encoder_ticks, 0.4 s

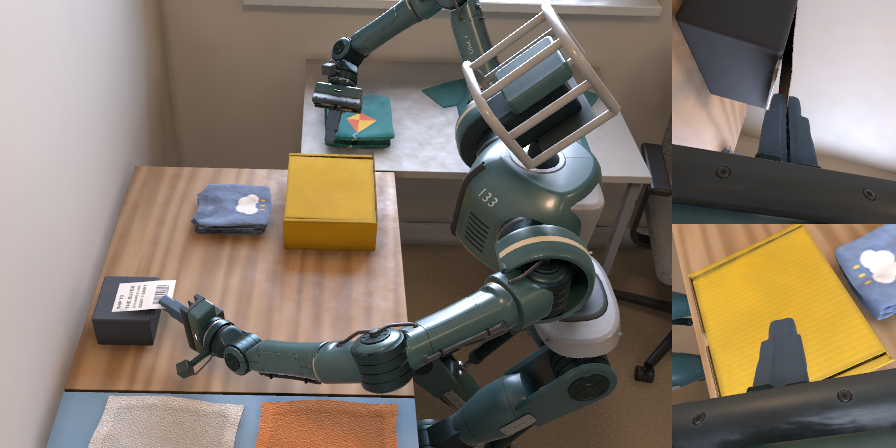R joints -18 140 -24 103 -156 -64 55, 402 -339 167, 19 76 -62, 97 -25 -1, 0. L joints 86 31 -119 66 -93 -27 104, 715 115 88, 78 -63 -6, 8 0 100, 0. Torso joints 259. Base. Camera 432 1168 1220, -3 -75 -66, -100 1 3
1842,3641,1776,3217,276,1321,2679,0,3025,2401,699,2798,989,1745,3234,0,259,0,0,2048

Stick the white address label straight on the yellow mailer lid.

1842,3641,1776,3217,276,1321,2679,1,3036,2419,710,2832,1009,1766,3205,0,259,0,0,2048
